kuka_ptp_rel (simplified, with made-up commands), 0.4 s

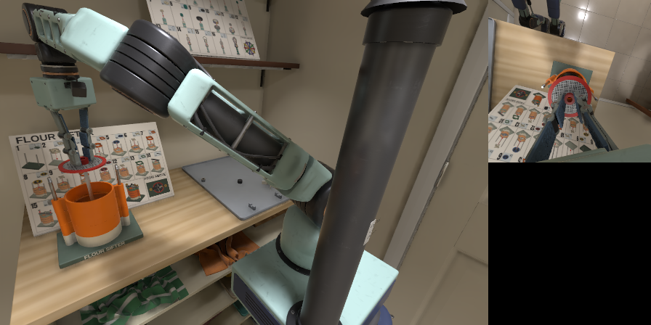R joints -72 53 -79 64 53 97 -20, 491 349 266, 1 0 -100, -48 87 0, 21. Torso joints 345. Base. Camera -167 374 499, 70 -59 -40, -63 -78 6

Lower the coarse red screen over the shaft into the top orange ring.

PTP_REL {A1 -0.50, A2 0.31, A3 0.30, A4 1.31, A5 0.04, A6 -1.14, A7 -0.35}
GRIP(0.0)
